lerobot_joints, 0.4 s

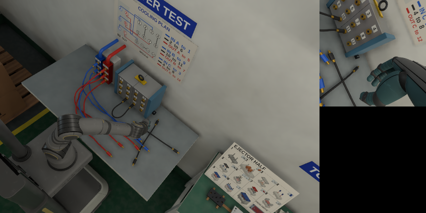R joints 68 14 30 114 43 29 -97, 449 -231 209, 11 -22 -97, 95 31 4, 23, tips 13 22 105, 18 57 105, 3 58 105. Torso joints 576. Base. Camera -82 -462 1392, 50 19 -84, 61 -77 19
{"j1.pos": 68.1, "j2.pos": 13.7, "j3.pos": 30.0, "j4.pos": 113.8, "j5.pos": 42.9, "j6.pos": 28.9, "j7.pos": -96.9, "grip.pos": 29, "thumb_x.pos": 12.8, "thumb_y.pos": 21.6, "thumb_z.pos": 104.6, "index_x.pos": 18.0, "index_y.pos": 57.3, "index_z.pos": 105.1, "middle_x.pos": 3.3, "middle_y.pos": 57.5, "middle_z.pos": 105.0, "t1.pos": 575.7, "forward.pos": 0.0, "left.pos": 0.0, "turn_left.pos": 0.0}

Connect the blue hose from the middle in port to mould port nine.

{"j1.pos": 68.1, "j2.pos": 14.0, "j3.pos": 29.9, "j4.pos": 113.6, "j5.pos": 42.8, "j6.pos": 29.0, "j7.pos": -96.9, "grip.pos": 28, "thumb_x.pos": 12.9, "thumb_y.pos": 21.3, "thumb_z.pos": 104.7, "index_x.pos": 17.9, "index_y.pos": 57.3, "index_z.pos": 104.9, "middle_x.pos": 3.1, "middle_y.pos": 58.2, "middle_z.pos": 105.1, "t1.pos": 575.7, "forward.pos": 8.8, "left.pos": 94.1, "turn_left.pos": -0.1}
